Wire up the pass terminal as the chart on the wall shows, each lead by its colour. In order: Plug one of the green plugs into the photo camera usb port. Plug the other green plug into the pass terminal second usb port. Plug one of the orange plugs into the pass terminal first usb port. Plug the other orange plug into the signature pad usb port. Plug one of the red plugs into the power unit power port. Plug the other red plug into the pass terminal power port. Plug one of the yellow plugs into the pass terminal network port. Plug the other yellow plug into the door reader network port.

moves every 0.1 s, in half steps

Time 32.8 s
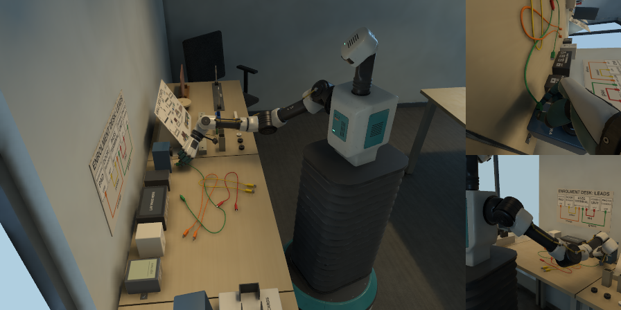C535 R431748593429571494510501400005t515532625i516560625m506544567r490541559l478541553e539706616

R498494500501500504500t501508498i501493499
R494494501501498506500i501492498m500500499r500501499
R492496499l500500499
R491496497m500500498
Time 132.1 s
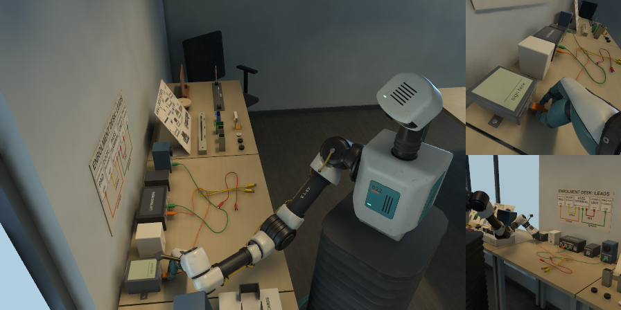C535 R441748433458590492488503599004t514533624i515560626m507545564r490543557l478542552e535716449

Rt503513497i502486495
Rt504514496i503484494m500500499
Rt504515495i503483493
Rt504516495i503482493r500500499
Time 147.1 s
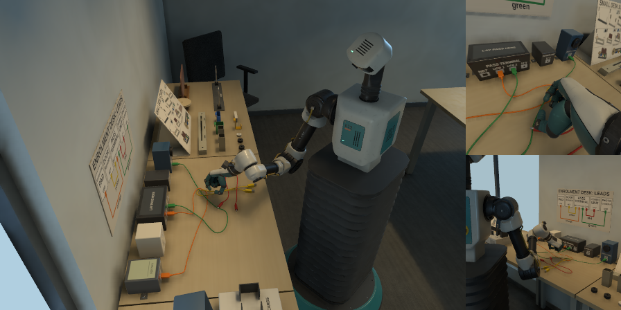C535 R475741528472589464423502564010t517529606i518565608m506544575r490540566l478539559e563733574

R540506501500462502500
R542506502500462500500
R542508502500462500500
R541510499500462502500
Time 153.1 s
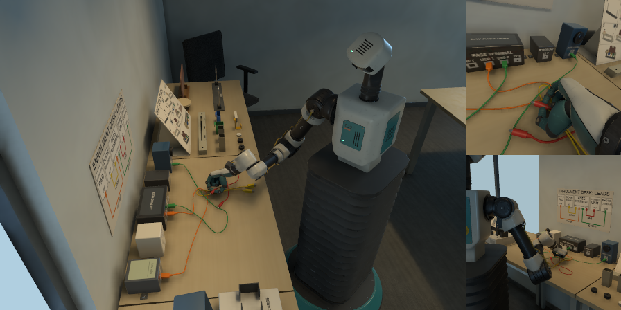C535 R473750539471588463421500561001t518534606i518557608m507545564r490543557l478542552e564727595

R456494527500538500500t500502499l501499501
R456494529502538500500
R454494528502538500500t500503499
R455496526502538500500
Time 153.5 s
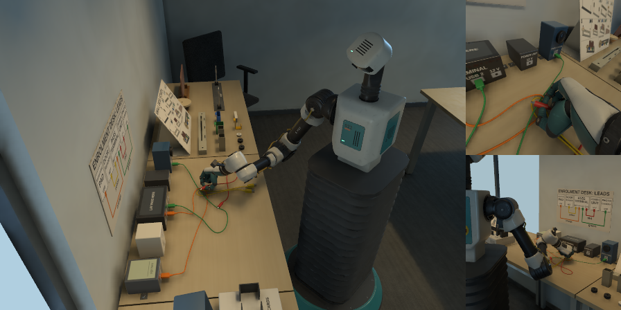C535 R463749546463589472441500581002t518534606i518557608m507545565r490542558l479541553e557727588

R455496526502538500500
R455498526500538500500i501496498
R453498526500538502500
R453498526502538502500i500497499r500500499
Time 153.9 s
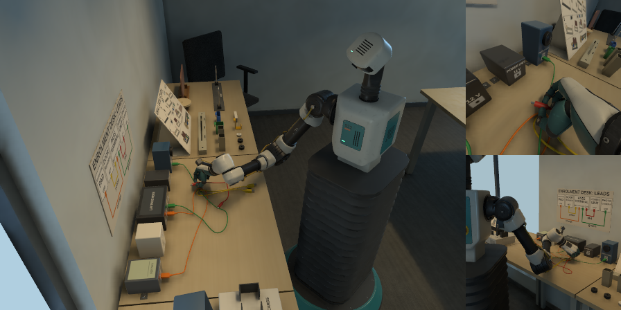C535 R452750552456588484466500594002t518534606i519557608m507545565r490542558l479541553e548725579

R453500526502538500500
R453502524500536500500
R456502520500534500500t501504498i501496498l500501499
R463504515500524500500t501505498i501495497m500500499
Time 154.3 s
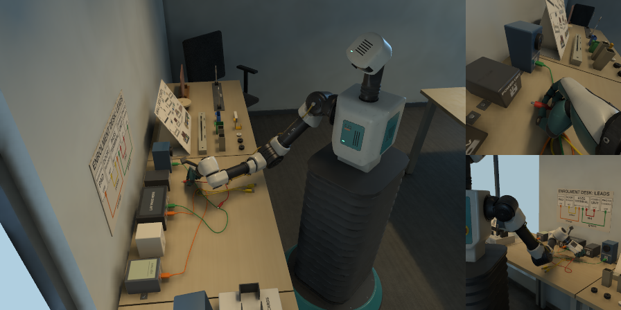C535 R441751558454589496492500600002t518534606i518557608m507545565r490542557l479541552e538721568

R472506509500512500500t501506497i501494497r500501499
R485504505t501505498i501495498m500500498l500500499
Rt500502499i500497499m500500499
Rm500500501l500499500
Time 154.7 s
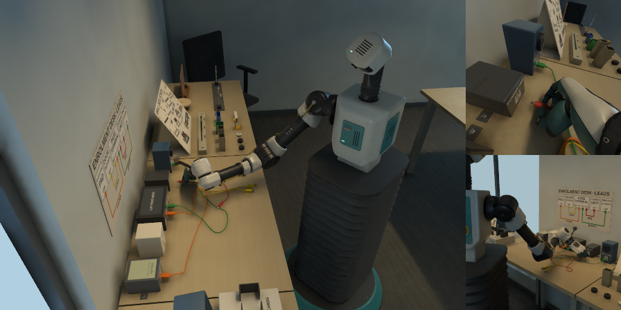C535 R437752560454589499497500600001t518534606i519557608m507545563r490543557l478542551e535718564

Rr500499501
Rl501500501
hold
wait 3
R504494503
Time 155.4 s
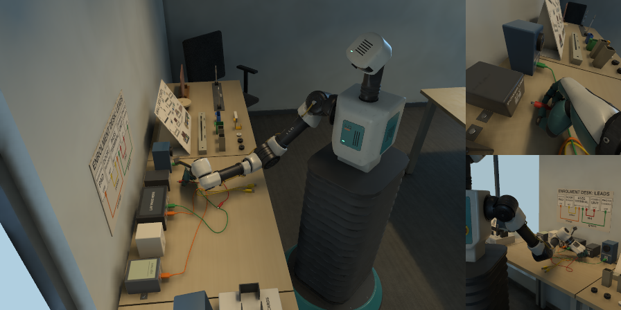C535 R437752560454589499497500600002t518534606i518557608m507545564r490542558l479541552e535718564

hold
hold
hold
R498496502t501504498i501496497
R491496502m500500499r500501499
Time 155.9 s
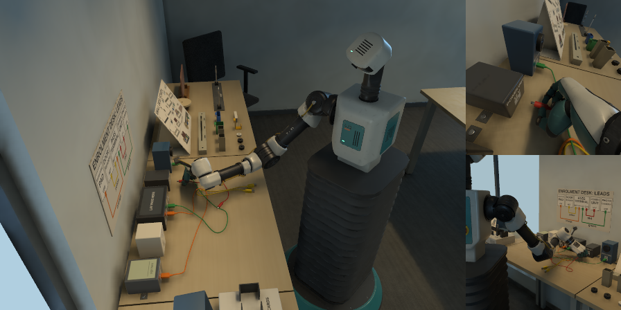C535 R437752560454589499497500600001t518534606i518557608m507545564r490542558l479541552e535718564

R486496501t500506498i501494497l500500499
R486496499i501495498
R486496499m500500499r499500499
R486496497
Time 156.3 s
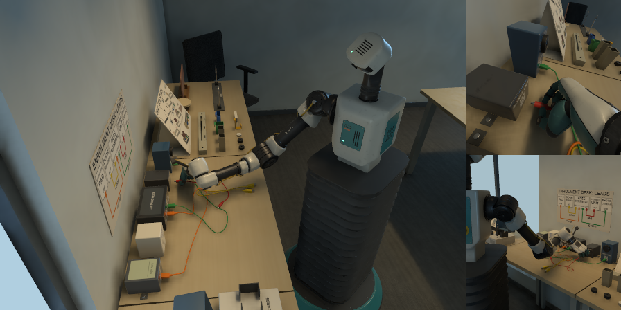C535 R433752560454589499497500600001t518535606i519556608m507545563r490543557l478541551e532716562

R488496498
R488496498
R490496498
R494494499
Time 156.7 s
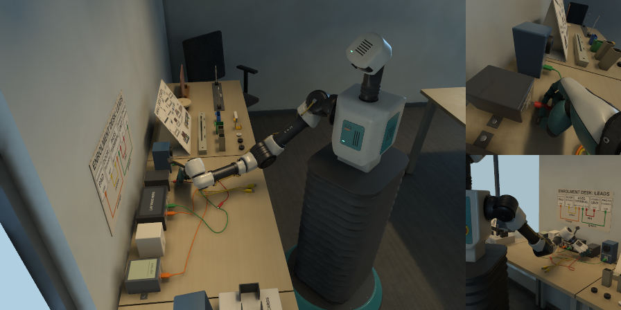C535 R430752560454589499497500600001t518535606i519557608m507545563r489543556l478541551e530714560

R496494499
R496496499
R498496500
R496494499
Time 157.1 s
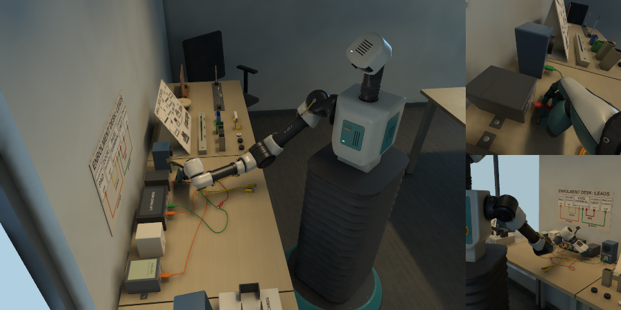C535 R429752560454589499497500600001t517535606i519557608m507545563r489543556l478541551e529713559

R496494499
R496494497t502506497i501493497
R498496498t503507496i501492496
Rt503509496
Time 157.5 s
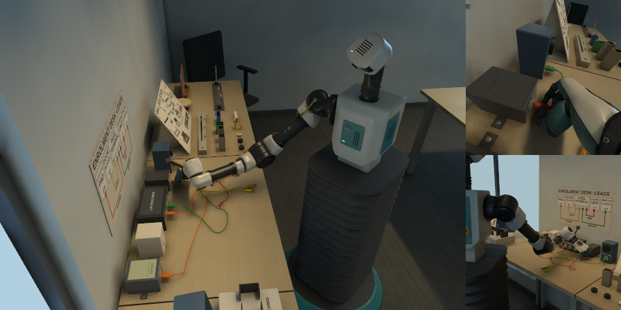C535 R428752560454589499497500600001t517535606i519556608m507545563r489543556l478541551e529712558

Rt503510495i502491495
Rt503511495i502490494
Ri502489494
hold
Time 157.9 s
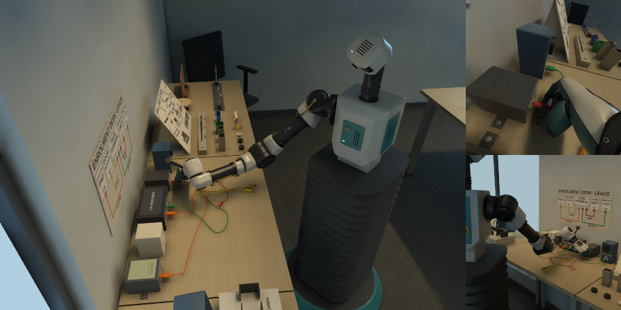C535 R428752559454589499497500600001t517535606i519556608m507545563r489543556l478541551e529712558

Rt503513493i503488493
R496496499t504519489i504483489
R494496497t504520488i504482488
R492496497
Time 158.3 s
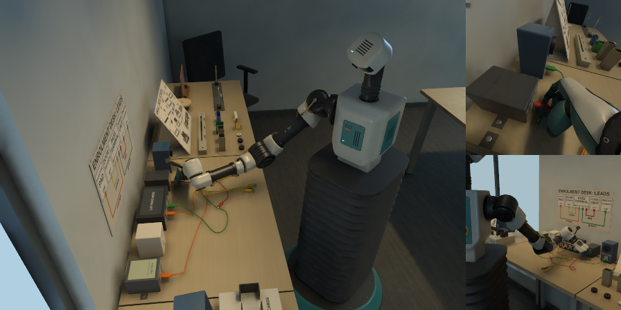C535 R428752559454589499497500600000t517535606i519556608m507545563r489543556l478541551e528712557

R492494499
R492494499
R492494497
R492494497
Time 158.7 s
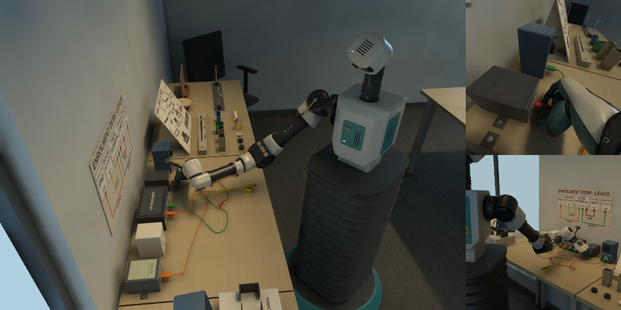C535 R428753559454589499498500600000t517536606i519556608m507545563r489543556l478541551e528711556

hold
hold
R492494497
R491494496
R489494496
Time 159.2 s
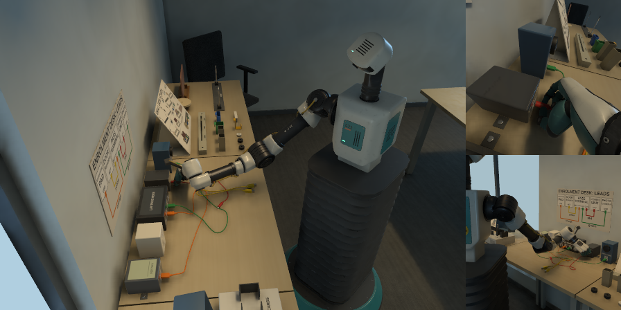C535 R427753559454589499498500600000t517536606i518557608m507545563r489543556l478541551e528711556

R487492496
R489494496
R491492494
R491492496
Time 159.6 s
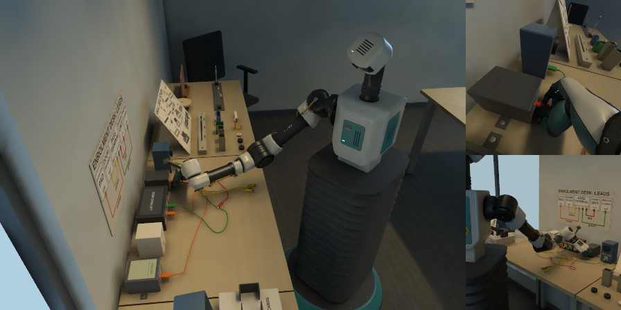C535 R426753559454589499498500600000t517536606i518557608m507545563r489543556l478541551e527710555

hold
hold
R496494501
R502494502
R504494503
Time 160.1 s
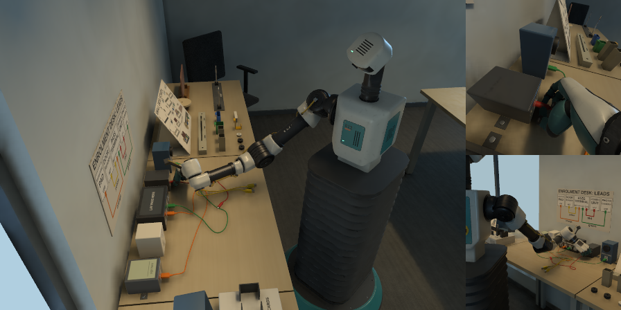C535 R427753559454589499497500600000t517536606i519556608m507545563r489543556l478541551e527711556

R506494503
R502494502
R498494502
hold
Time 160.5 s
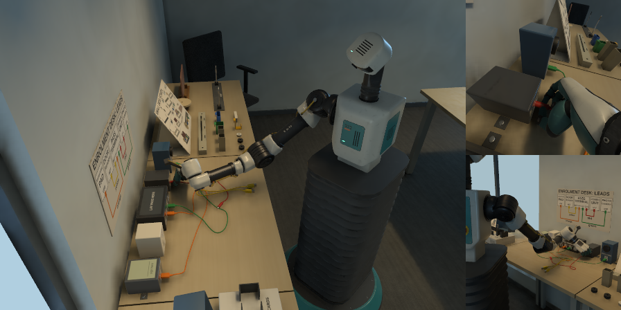C535 R427753559454589499497500600000t517535606i519556608m507545563r489543556l478541551e528711556

hold
R500494500t503515492i503485491
R500494498t501505498i501495498
R501494496t500499500i500501500
R503492496t500496501i499503500
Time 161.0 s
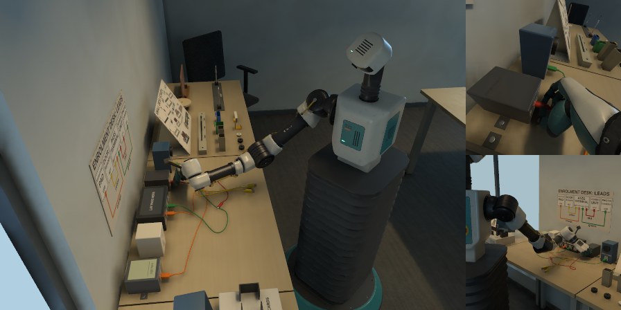C535 R427752559454589499497500600002t517535606i518558608m507545563r489543556l478541551e528711556

R502488498t500494501i499505500
R506480499
R512472500t500499499i500503499m500500501
R518466503t500501499m500499505r500498504l501498502
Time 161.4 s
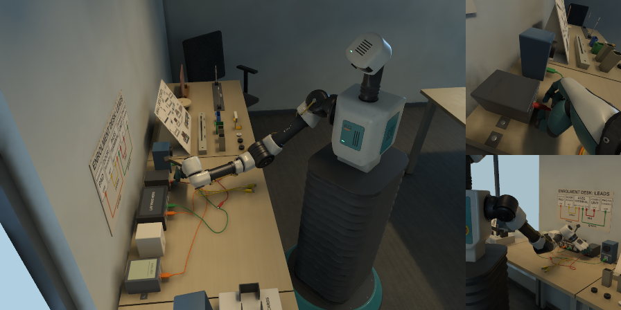C535 R428749559454589499497500600008t517530607i518562608m507545563r489543557l478541551e528711557

R528464505m500500506r500499504l500498505
R536466505m500500506r501497505l500499504
R528478501m500500506r500499506l500500503
Rm500499505
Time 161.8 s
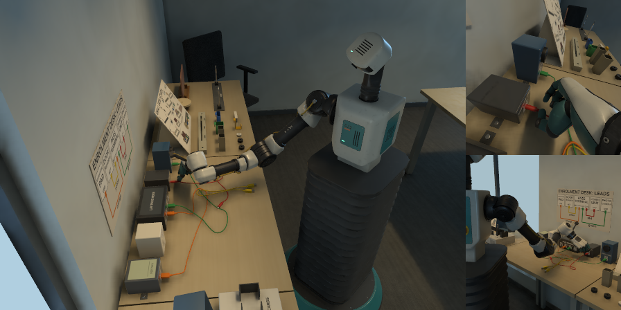C535 R433743559454589499497500600007t517531606i518563607m507544571r490540563l478540556e531714562

Rl500500502
Rr500500502
Rm499500501l500500502
Rl501500502
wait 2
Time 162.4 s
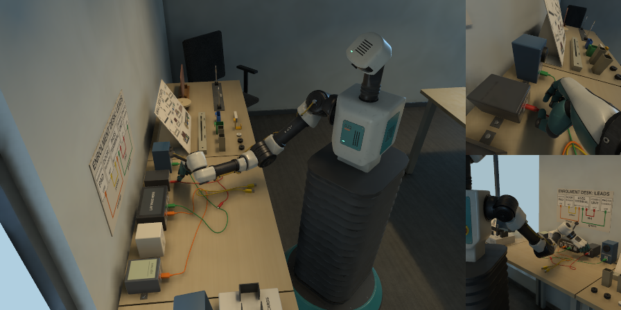C535 R433744559454589499497500600007t517531606i518563607m506543574r490540566l478539559e531714562

R525490496500492500500t500498500i499502500
R549486489500486500500
R564486481500476500500
R570492474500468500500i500501500
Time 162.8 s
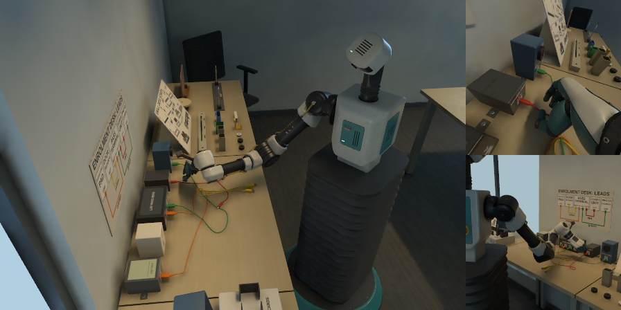C535 R441742557454589494487500599009t517529606i518565608m506543574r490540566l479540559e537719569

R571498470500464500500
R569502468500464500500
R565502467500464500500
R565504469500464500500
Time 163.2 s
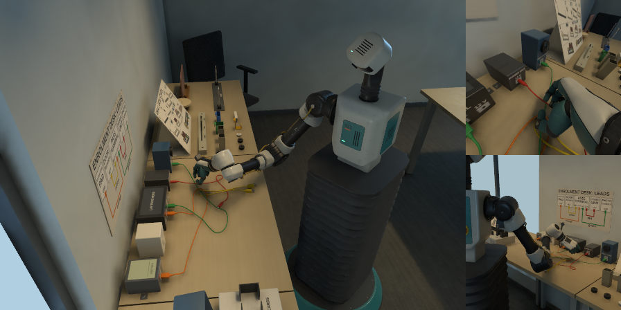C535 R455743549457589483462499592010t517529606i518565608m506543574r490540566l479540559e548725579

R563504469500464500500
R563506467500462500500
R561508466498462500500
R559510466498464500500
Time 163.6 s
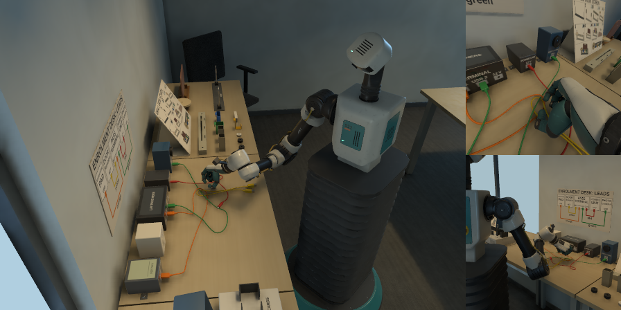C535 R468744542463589472438499579010t517529606i518565608m506543574r490540566l479540559e560729585

R559512468500464500500
R557514468500464500500
R552514469500466500500
R546514472498470500500
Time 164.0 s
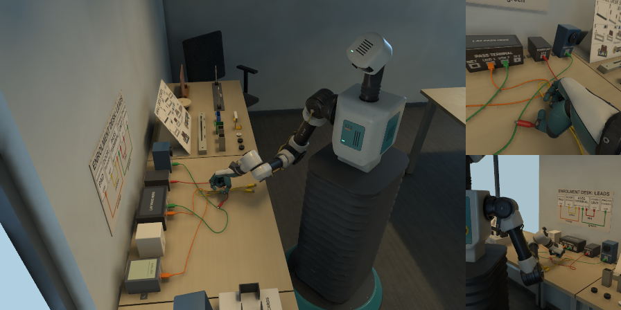C535 R480748535472589464420499560010t517529606i518565608m506543574r490540566l479540559e571731589

R534518480498478500500
R523520486500486500500
R514512492
hold
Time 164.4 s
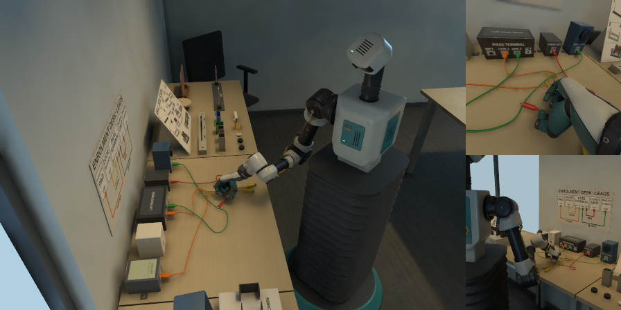C535 R486752531476589460414500551010t517529606i518565608m506543574r490540566l479540559e577732590

hold
hold
R500498498
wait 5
R500498498
hold
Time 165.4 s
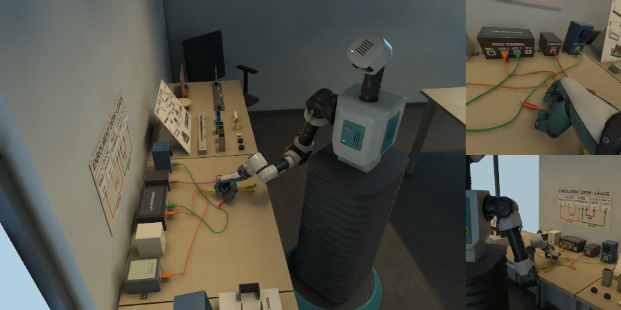C535 R485752531476589460414500551010t517529606i518565608m506543574r490540566l479540559e577732589

hold
hold
R493508480498498500500
R484518465498496500500
R484522467
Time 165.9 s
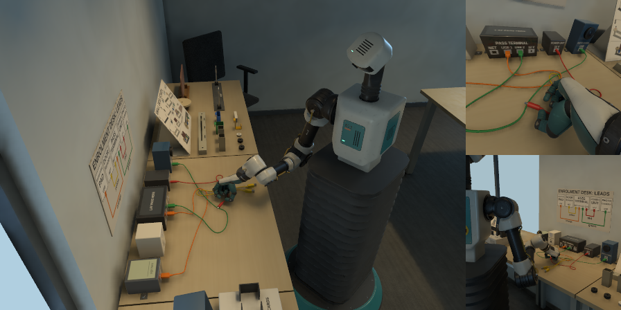C535 R484754528477588459413500550010t517529606i518565608m506543574r490540566l479540559e577733585

R490522478
R496518489
R501510496
R502504500
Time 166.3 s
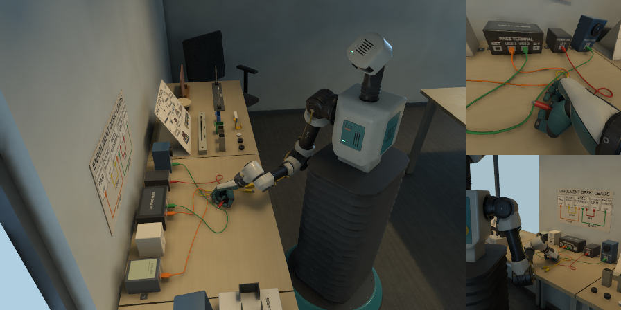C535 R482758525477588459413500549010t517529606i518565608m506543574r490540566l479540559e577734581

hold
hold
Rt500504501i500495501
hold
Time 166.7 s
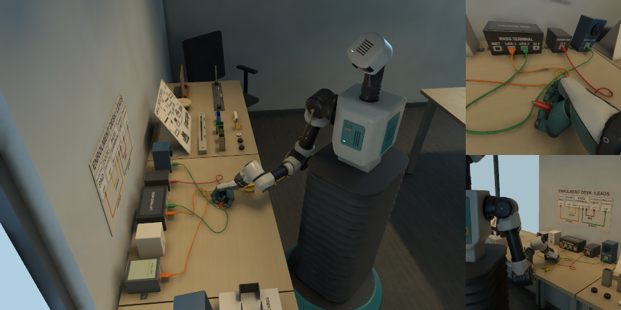C535 R482758525477588459413500549008t518531606i518563608m506543574r490540566l479540559e577734581

hold
Rt500503500i501495500
Ri501494500
hold
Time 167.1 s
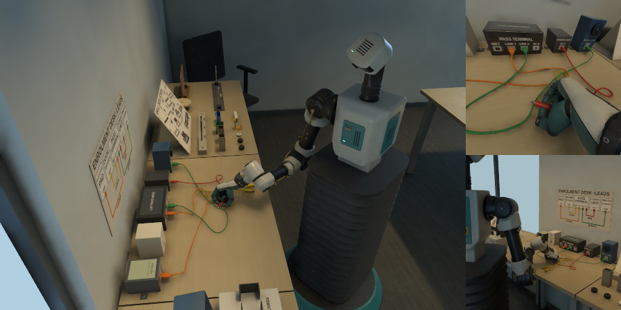C535 R482758525477588459413500549002t518534607i519558608m506543574r490540566l479540559e577734581

Rt500498499i500499499
Rt500502498i500497498m500500499r500500498l500500499
Rt500505496i501495496m501500497r500500497l500500497
Rt500507497i501494497
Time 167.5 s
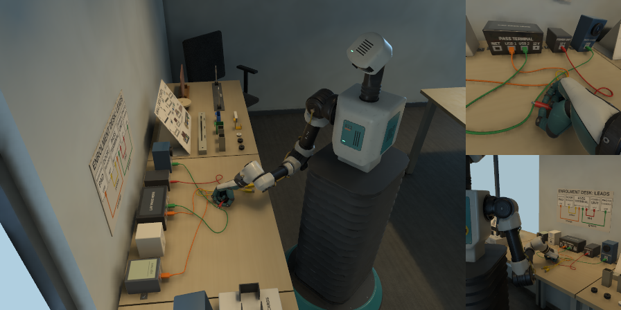C535 R482758525477588459413500549001t518534605i519557607m506543572r490540564l478540557e577734581

Rt500507497i501493497m500500497r500500497l501501498
R502498498t500504499i500495499m500500497r500500497l501501498
Rt500505498m500500497l501501498
Rt501506498i501494498m500500497r500500497l500500498
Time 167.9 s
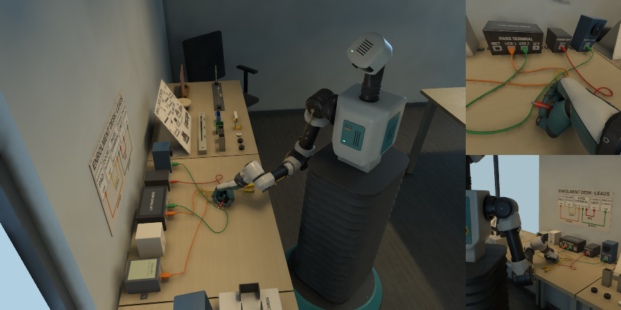C535 R482758525477588459413500549000t518535606i519557607m507543568r490540561l479541555e577734581

Rt501507497i501493497m500500497r500501497l500500498
R500496498500502500500m500500497l500500498
R490482500498508498500t501508497m500500497r500501497l500501498
R477466502497516495500t500507497m500500497l500501498
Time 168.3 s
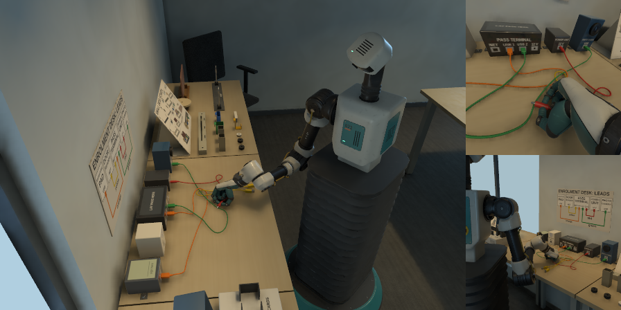C535 R481756525476588459415501553000t518535606i519556608m507543565r490541558l478541552e576734580

R467462502495526493500t500506498i501494498m500501498r500501498
R461472503494534489500t500503499i501496499
R457480504492536488500i501496498m500501500r500502500
R457482504492534490500m500500501l501500501
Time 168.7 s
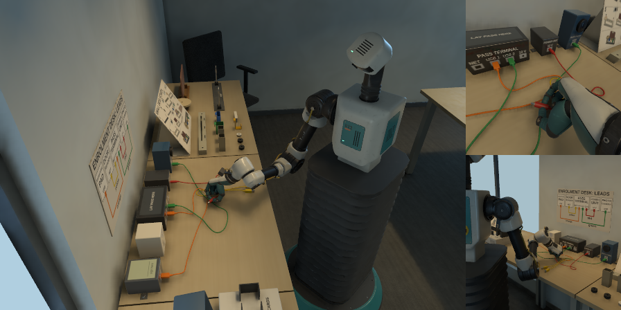C535 R472751527473588460430511571001t517534606i519557609m507544563r490542557l478542551e565733574

R456486506491536492500
R456488506489536492500
R454490506489536492500
R455492504489534492500
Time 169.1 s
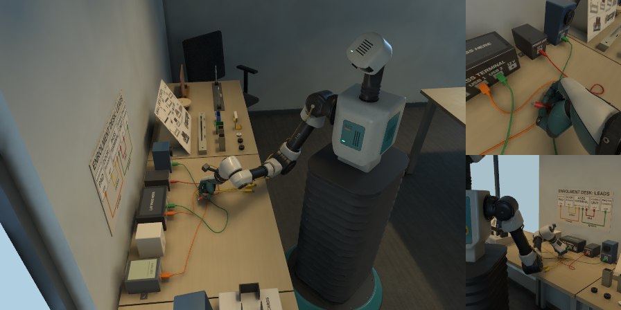C535 R461750528468586461452521585001t517534606i519556608m507544564r490543557l479542552e554730568

R455492504489534494500
R455494504489536496500t501504498m500500501r500499501l500499501
R452496505489536496500
R452498505489534496500
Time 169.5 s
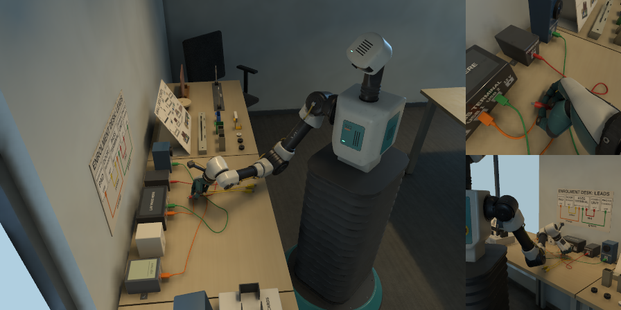C535 R451749529461584463476530592001t518534606i519556608m506544565r490542558l479541553e545725562

R450500505488534498500
R453504503488532498500t501505498i501495497m500500499r499501499l500501499
R459508501490524498500t501504498i501496498
R469508500496512501500t501505498i501495497
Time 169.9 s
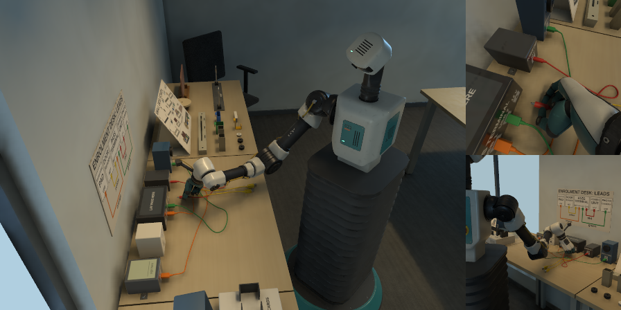C535 R440752530455582465496538593001t518534606i519556608m507544564r490542557l478542552e536719556

R486504499500504502500t501506497m500501499r500501499
Rt501505498l500500499
R502496500t501504498i500497498r500500499
Rm500500501r500499500l501500500
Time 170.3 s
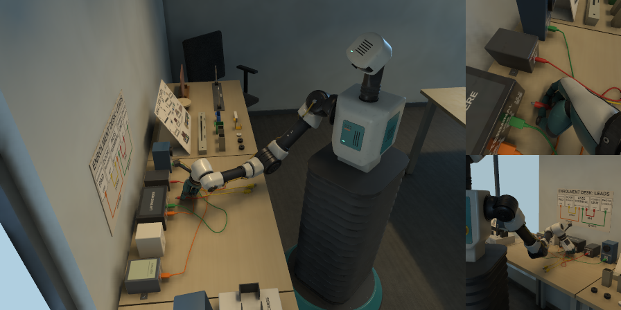C535 R439752530455582465496537593002t518534606i519557608m506545563r490543557l478542551e535718554

hold
Rt500503499r500500501l501499501
hold
hold
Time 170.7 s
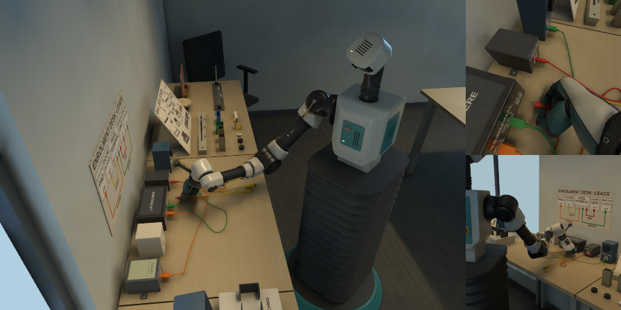C535 R439752530455582465496537593002t518534606i519557608m506545564r490542558l479541552e535718554

hold
hold
R504494501
hold
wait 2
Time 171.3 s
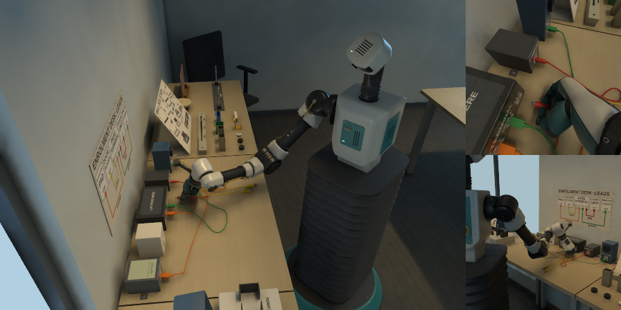C535 R439752530455582465496537593002t518534606i519557608m506545564r490542558l479541552e535718554

R498498500498502498500t501505498i501495498
R494498499499504496500m500500499r500500499l500501500
R490496500l500501499
R488496498i501495497
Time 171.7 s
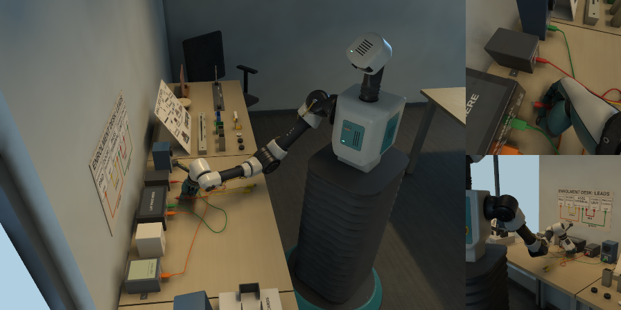C535 R438752530456583465499538593001t518534606i519557608m507545564r490542557l478541552e534716553

R486496499m500500499r500501499
R486496497
R486496497
R486496497
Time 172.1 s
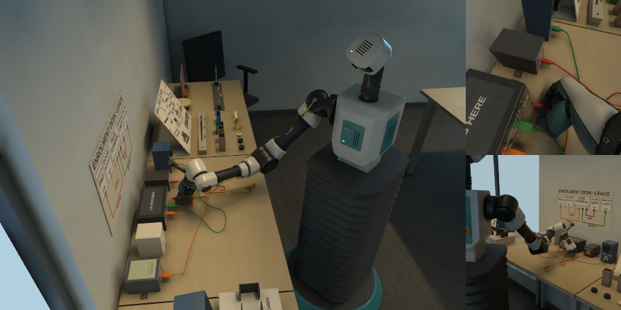C535 R434752530456583465499538593001t518534606i519556608m507545563r490543556l478542551e531713551

R490494498
R494496501
R496496499
R498496500
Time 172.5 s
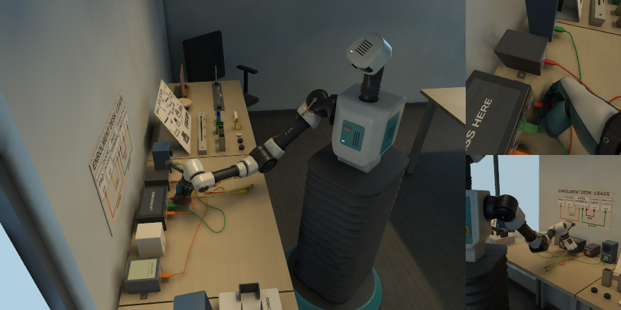C535 R432752530456583465499538593001t518534606i519556608m507545563r490543556l478542551e530712549

R498494500
R496494499
R496494499t501506498
R496496497t502507497i501493497
